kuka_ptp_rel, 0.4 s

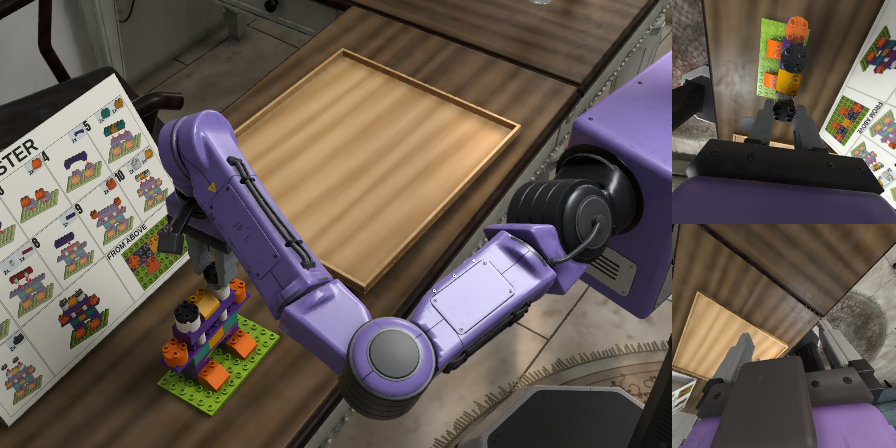R joints 135 30 46 60 91 118 -172, 594 -303 301, 0 0 -100, -52 -85 0, 94. L joints 145 98 52 103 -40 -139 -16, 394 527 160, 0 0 -100, 97 24 0, 30. Torso joints 641. Camera -311 977 1069, 51 -49 -71, -69 -73 0

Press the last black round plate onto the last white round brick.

R: PTP_REL {A1 0.16, A2 0.09, A3 0.02, A4 0.25, A5 -0.03, A6 -0.02, A7 0.15}
L: PTP_REL {A1 -2.83, A2 -5.34, A3 -2.72, A4 -1.76, A5 0.67, A6 -0.23, A7 1.50}
L: GRIP(1.4)
